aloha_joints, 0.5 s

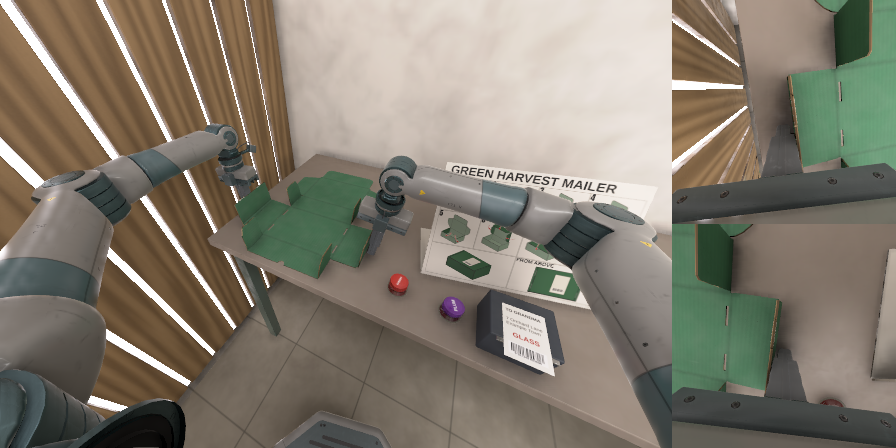R joints 83 18 -85 96 -97 86 -90, 599 16 17, 3 11 -99, -20 -97 -12, 0. L joints 82 51 -80 69 91 -90 5, 690 461 17, -2 -12 -99, -20 -97 12, 0. Torso joints 596. Base. Head 13 42. Camera 137 22 528, 72 17 -67, 23 -97 0
[1.426, 0.898, -1.401, 1.198, 1.581, -1.576, 0.090, 0.00, 1.441, 0.306, -1.485, 1.674, -1.694, 1.509, -1.578, 0.00, 0.596, 0.000, 0.000, 0.000, 0.228, 0.734]

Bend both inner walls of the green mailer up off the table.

[1.427, 0.897, -1.404, 1.204, 1.572, -1.575, 0.097, 0.00, 1.446, 0.298, -1.490, 1.664, -1.690, 1.520, -1.580, 0.00, 0.596, 0.000, 0.000, 0.000, 0.229, 0.733]
